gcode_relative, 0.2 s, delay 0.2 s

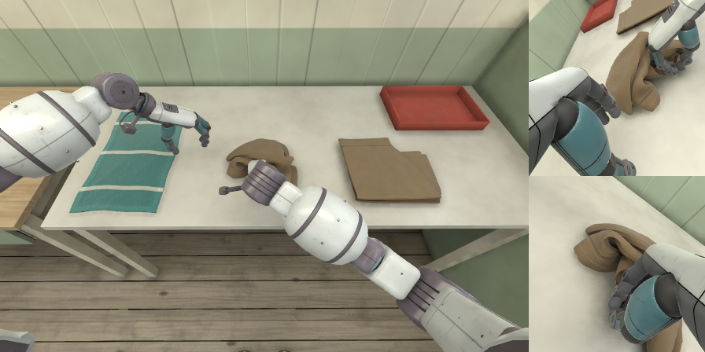R 561 21 19, 1 0 -100, 100 0 1, 0, tips 22 52 149, 30 71 152, 6 73 151. L 658 237 134, 0 1 -100, -42 91 1, 70, tips 21 -13 153, 30 -103 155, 6 -103 154. Base. Head 0 55. Camera 134 0 710, 57 0 -82, 0 -100 0

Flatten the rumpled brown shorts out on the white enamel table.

T1 G91 G1 X0.0 Y0.0 Z-1.6
T1 M100 (thumb) -1.4 -9.2 6.1
T1 M100 (index) -0.5 5.0 4.4
T1 M100 (middle) -0.1 1.4 1.2
T2 G91 G1 X0.0 Y0.0 Z0.0 A0.0 B0.0 C0.0 S70.2
